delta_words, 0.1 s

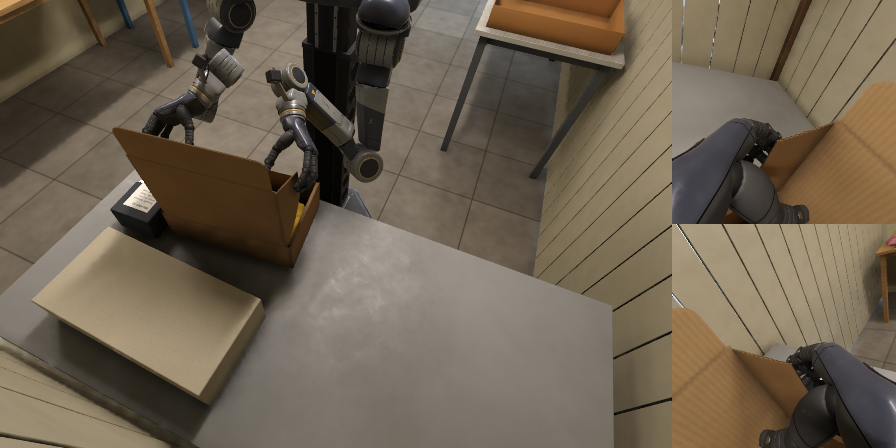R -363 602 639, -1 49 -87, -100 -1 1, 71, tips 15 6 124, 21 93 125, 4 90 125, -13 88 122, -27 90 109. L -97 603 561, -47 49 -73, -84 1 54, 69, tips 15 -6 124, 21 -92 125, 4 -89 125, -13 -87 122, -28 -91 108. Base. Camera 1642, 3 81 59, 100 -4 0

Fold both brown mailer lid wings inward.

R right 0 open 3t500498500i500500501m500501500r500502500l500501500 L right 0 open 6t500502500i500497499m500499500r500497500l500499500 B500500500
